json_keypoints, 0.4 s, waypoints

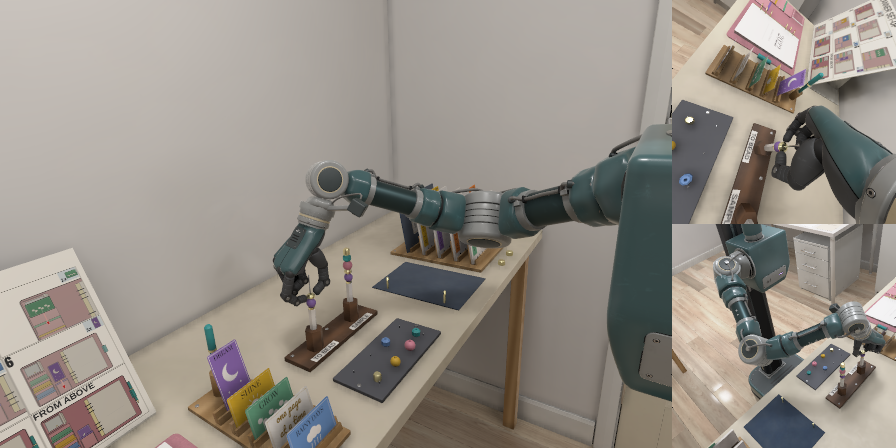R 576 -16 105, -2 -17 -99, 24 96 -17, 9, tips 18 29 108, 18 61 108, 7 45 63, -10 43 56, -22 41 51. Base. Camera 91 488 480, 60 -74 -32, -79 -61 -8
{"arm": {"points": [579.1, 4.8, 222.8, 572.7, -29.2, 107.0, 579.6, -1.9, 102.1], "thumb": [17.9, 29.3, 107.8], "index": [18.0, 60.9, 107.6], "middle": [6.7, 44.9, 62.8], "ring": [-10.1, 42.6, 55.6], "little": [-21.9, 41.4, 50.8]}, "base": [0.0, 0.0, 0.000]}

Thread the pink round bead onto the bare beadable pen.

{"arm": {"points": [579.1, 4.9, 222.7, 571.4, -34.0, 107.8, 580.7, 3.0, 101.2], "thumb": [16.7, 23.3, 106.4], "index": [16.9, 69.3, 107.6], "middle": [6.7, 43.9, 72.6], "ring": [-10.1, 40.5, 62.8], "little": [-21.5, 39.4, 57.1]}, "base": [-0.1, 0.1, 0.000]}
